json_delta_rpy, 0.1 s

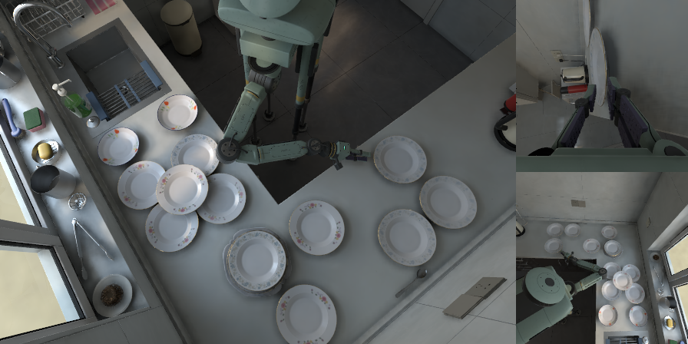R 340 513 847, -30 92 -26, 8 -25 -97, 19. Base. Camera 942 308 2053, -28 -16 -95, -37 93 -5

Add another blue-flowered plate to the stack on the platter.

{"arm": {"position": {"x": -3.1, "y": 11.5, "z": -4.7}, "rotation": {"roll": 0.2, "pitch": -0.2, "yaw": 0.0}}}
